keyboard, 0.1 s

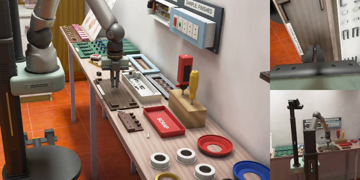R -68 581 1373, 0 100 0, 99 0 15, 8. Base. Camera 619, 1 40 92, 100 -3 0

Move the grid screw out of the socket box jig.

> a6 r3 w24 e1 x7
